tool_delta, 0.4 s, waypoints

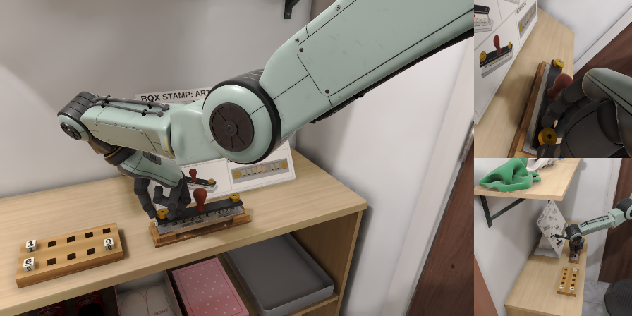R -154 440 608, -2 100 0, 97 2 23, 20, tips 20 35 149, 31 76 150, 8 73 148, -13 52 68. Camera 508, 1 45 89, 100 -3 0

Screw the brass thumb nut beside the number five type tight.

R501501499500498448505t500498500i500503500m500504500r500500500
